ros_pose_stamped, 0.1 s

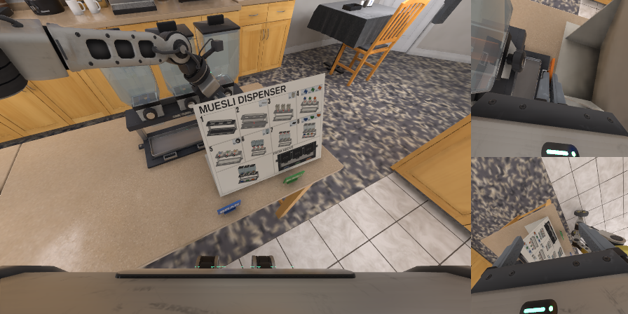R 460 -420 1202, 0 0 -100, -98 -21 0, 110. L 570 30 973, 24 -52 -82, -91 -42 1, 4. Base. Head 0 54. Camera 113 0 1291, 58 0 -81, 0 -100 0
right_pose: {position: {x: 0.4598, y: -0.4204, z: 1.2015}, orientation: {x: 0.779, y: -0.627, z: 0.001, w: 0.001}}
right_gripper: {position: 0.1097}
left_pose: {position: {x: 0.5699, y: 0.0303, z: 0.9729}, orientation: {x: 0.805, y: -0.512, z: 0.251, w: 0.164}}
left_gripper: {position: 0.0040}
base: {forward: 0.0000, left: 0.0000, turn_left: 0.000}
head: {pan: 0.000, tilt: 0.950}

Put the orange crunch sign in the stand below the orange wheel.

right_pose: {position: {x: 0.4597, y: -0.4204, z: 1.2016}, orientation: {x: 0.779, y: -0.627, z: 0.000, w: 0.000}}
left_pose: {position: {x: 0.5788, y: 0.0193, z: 0.9209}, orientation: {x: 0.805, y: -0.511, z: 0.254, w: 0.162}}
left_gripper: {position: 0.0000}
base: {forward: 0.0001, left: 0.0001, turn_left: 0.000}
